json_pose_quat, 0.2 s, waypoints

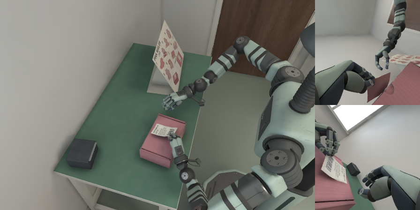R 545 -56 926, 42 45 -79, 54 58 61, 16, tips 13 25 104, 18 54 105, 3 54 106, -11 54 102. L 476 67 896, 63 -68 -37, -25 27 -93, 0, tips 13 -34 103, 19 -41 105, 5 -41 104, -8 -36 47. Base. Camera 308 656 1830, 25 -60 -76, -92 -38 0
{"right": {"position": [0.545, -0.056, 0.926], "rotation": [0.120, 0.345, 0.881, 0.301], "gripper": 0.016, "thumb": [0.013, 0.025, 0.104], "index": [0.018, 0.054, 0.105], "middle": [0.003, 0.054, 0.106], "ring": [-0.011, 0.054, 0.102]}, "left": {"position": [0.476, 0.067, 0.896], "rotation": [0.208, -0.301, 0.771, -0.522], "gripper": 0.000, "thumb": [0.013, -0.034, 0.103], "index": [0.019, -0.041, 0.105], "middle": [0.005, -0.041, 0.104], "ring": [-0.008, -0.036, 0.047]}, "base": [0.000, 0.000, 0.000]}

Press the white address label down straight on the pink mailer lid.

{"right": {"rotation": [0.115, 0.345, 0.883, 0.298], "thumb": [0.013, 0.024, 0.105], "middle": [0.003, 0.054, 0.105]}, "left": {"position": [0.475, 0.068, 0.892], "thumb": [0.017, -0.059, 0.090], "index": [0.015, -0.025, 0.097], "middle": [0.003, -0.027, 0.096], "ring": [-0.008, -0.035, 0.048]}}
